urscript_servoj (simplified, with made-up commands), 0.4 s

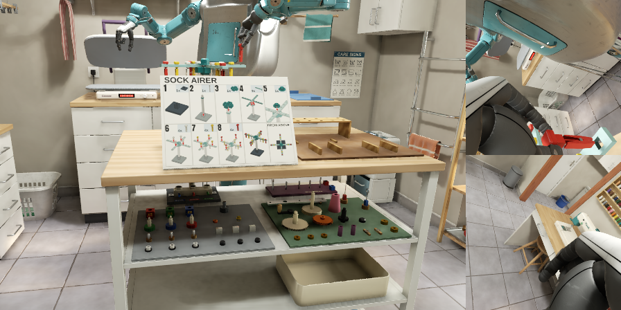R joints -16 65 30 128 61 -77 23, 377 -421 1235, 5 0 -100, 100 0 5, 27, tips 15 18 124, 15 76 125, 6 44 75. L joints 63 92 -64 138 125 -55 -88, 278 232 1258, 37 -22 -90, 39 92 -6, 7, tips 15 -31 124, 15 -61 125, 6 -45 63. Torso joints 536. Base. Camera 1550 1126 1208, -78 -57 -27, -59 80 2
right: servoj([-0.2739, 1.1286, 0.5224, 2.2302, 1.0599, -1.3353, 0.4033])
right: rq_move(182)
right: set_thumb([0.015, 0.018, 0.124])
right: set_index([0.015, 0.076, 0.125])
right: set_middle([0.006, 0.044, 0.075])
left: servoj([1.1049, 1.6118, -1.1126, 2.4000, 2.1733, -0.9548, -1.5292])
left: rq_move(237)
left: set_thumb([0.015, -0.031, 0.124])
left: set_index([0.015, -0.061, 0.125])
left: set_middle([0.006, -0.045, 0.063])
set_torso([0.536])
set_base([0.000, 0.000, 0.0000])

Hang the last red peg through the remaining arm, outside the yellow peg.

right: rq_move(184)
right: set_thumb([0.015, 0.017, 0.124])
left: servoj([1.0729, 1.6165, -1.1415, 2.3999, 2.1513, -0.9210, -1.5758])
left: rq_move(255)
left: set_thumb([0.017, -0.041, 0.122])
left: set_index([0.017, -0.051, 0.122])
